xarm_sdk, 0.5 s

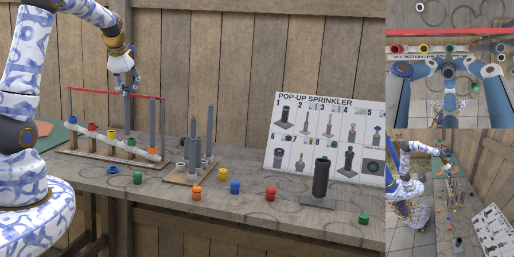R 583 48 276, 39 5 -92, -34 -92 -20, 16, tips 0 -18 145, 12 7 145, -14 9 146. Base. Camera -616 -843 581, 85 44 -28, 47 -88 3
arm.set_servo_cartesian([582.6, 47.8, 275.9, -168.0, -20.1, -24.7])
arm.set_gripper_position(98)
arm.move_thumb(0.0, -17.6, 145.2)
arm.move_index(12.1, 7.4, 145.4)
arm.move_middle(-14.5, 8.5, 145.5)
base.move(0.0, 0.0, 0.0)

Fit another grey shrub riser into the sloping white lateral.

arm.set_servo_cartesian([605.1, 49.1, 268.7, -169.4, -19.3, -24.6])
arm.set_gripper_position(9)
arm.move_thumb(0.0, -3.0, 137.5)
arm.move_index(-6.0, -5.3, 133.4)
arm.move_middle(4.4, -2.3, 133.7)
base.move(0.0, 0.1, 0.0)
